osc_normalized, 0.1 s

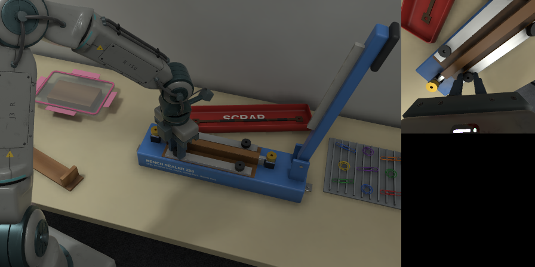R 478 -104 82, 0 0 -100, -38 -93 0, 24. Base. Camera -138 -466 951, 60 29 -75, 45 -89 2

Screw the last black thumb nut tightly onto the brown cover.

[0.000, 0.000, 0.000, 0.000, 0.000, 0.000, 1.00, 0.000, 0.000, 0.000]
